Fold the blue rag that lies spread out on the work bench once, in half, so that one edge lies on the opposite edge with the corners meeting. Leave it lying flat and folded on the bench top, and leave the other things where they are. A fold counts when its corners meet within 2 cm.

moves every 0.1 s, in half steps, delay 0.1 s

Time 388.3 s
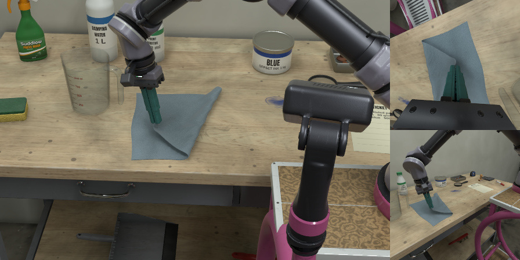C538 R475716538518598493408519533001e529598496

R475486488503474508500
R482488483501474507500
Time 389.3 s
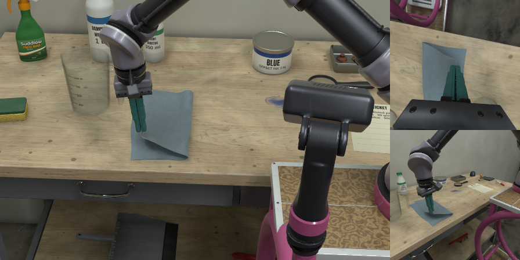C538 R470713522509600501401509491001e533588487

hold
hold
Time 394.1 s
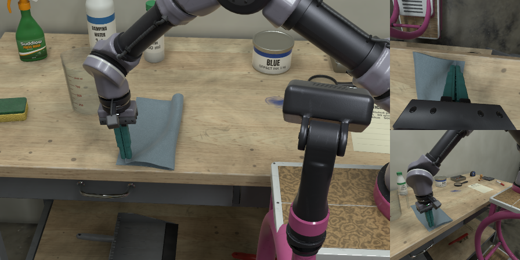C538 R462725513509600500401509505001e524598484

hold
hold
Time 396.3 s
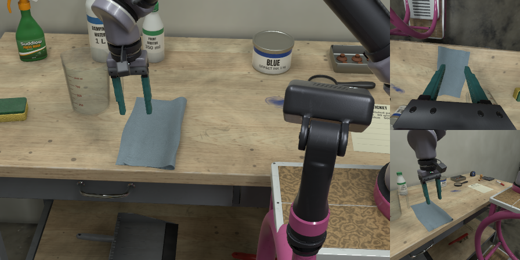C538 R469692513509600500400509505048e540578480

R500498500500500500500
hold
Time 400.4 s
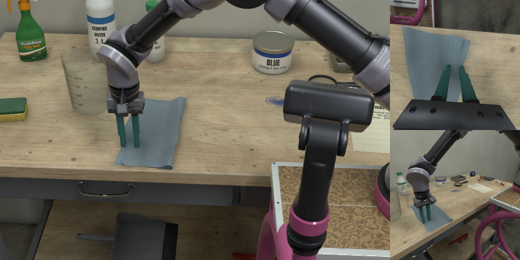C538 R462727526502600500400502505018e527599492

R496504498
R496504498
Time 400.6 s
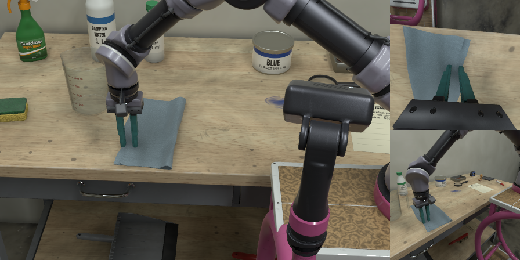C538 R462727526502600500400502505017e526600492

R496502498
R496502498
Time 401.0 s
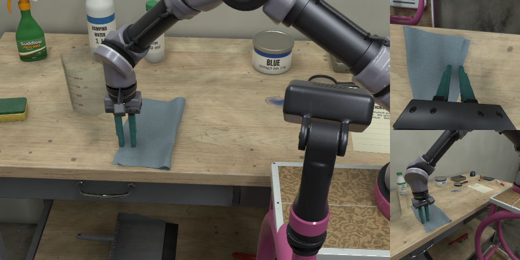C538 R461727526502600500400502505017e526600492

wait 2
R501494498
R501490498500500500505
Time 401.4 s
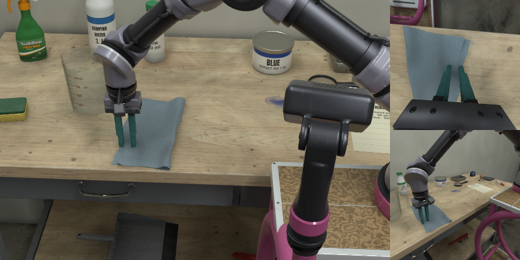C538 R461726526502600500400502505017e526600492

R501486498
R503482499500500500513
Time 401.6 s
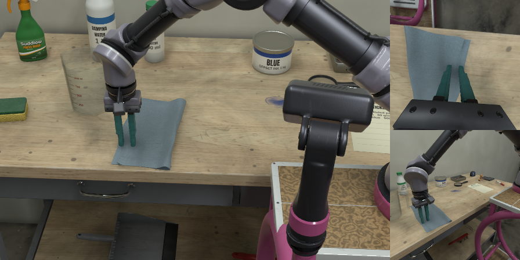C538 R461725526502600500400502505017e526599492

R503480499
R503484499
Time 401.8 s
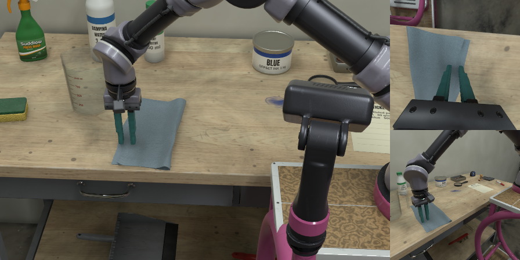C538 R461723526502600500400502505030e527598492

R501490498
hold
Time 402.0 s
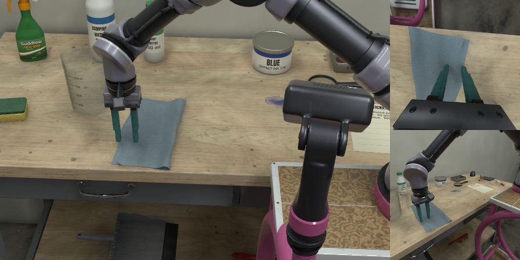C538 R461722526502600500400502505030e527598491

hold
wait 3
R503480499
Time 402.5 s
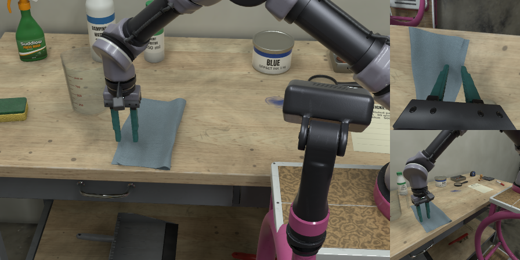C538 R461722526502600500400502505030e527598491

R505460498500500500509
R513438495
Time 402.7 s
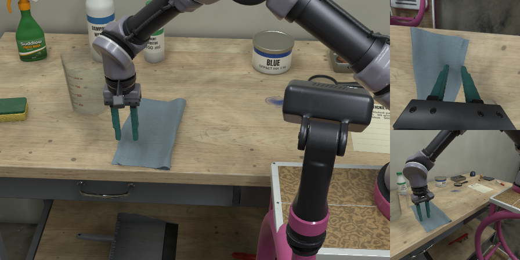C538 R462717526502600500400502505030e529596491

R521422492500500500521
R533412491
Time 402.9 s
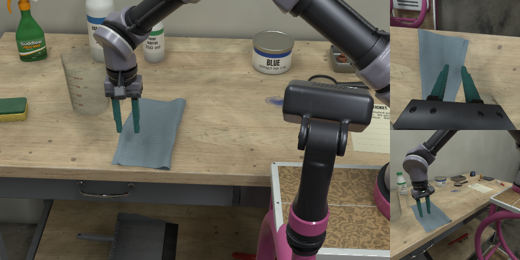C538 R464708526502600500400502505030e532590489

R545414488500500500529
R555420486
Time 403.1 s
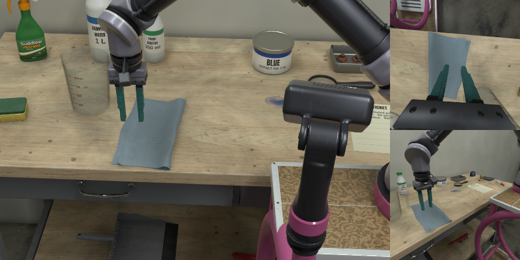C538 R468702525502600500400502505030e538583487

R556430484501500498530
R548448487
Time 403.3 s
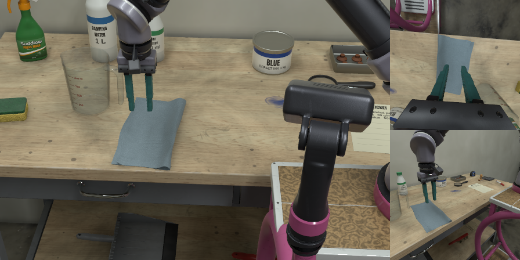C538 R475693523502600501400502505060e544576485

R534466489
R518484495498500499500
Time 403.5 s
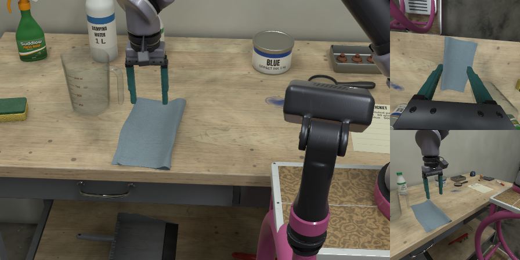C538 R478690522502600500400502505060e547572483

hold
R501498498
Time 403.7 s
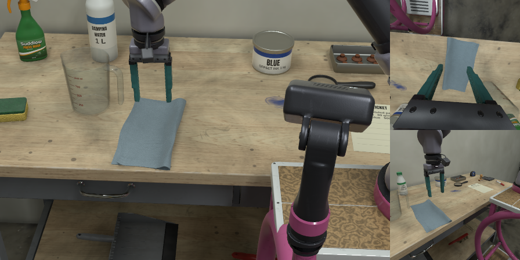C538 R478690522502600500400502505060e548572484

hold
hold
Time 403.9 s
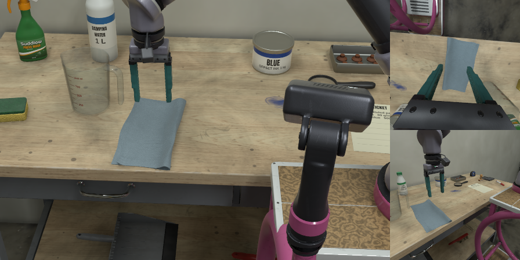C538 R478690522502600500400502505060e548572483

hold
hold
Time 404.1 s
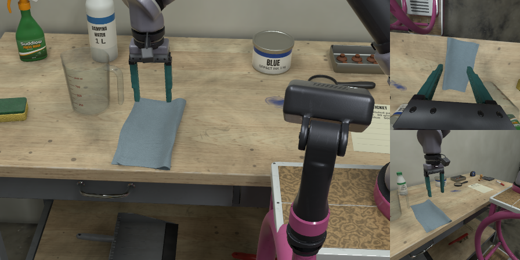C538 R478690522502600500400502505060e548572483

R503498499
hold
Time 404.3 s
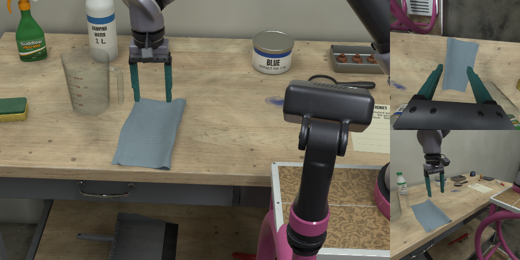C538 R478690522503600500400503505060e548572483

hold
hold
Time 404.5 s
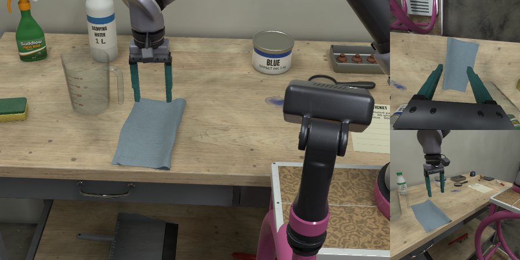C538 R478690522502600500400503505060e548572484

done
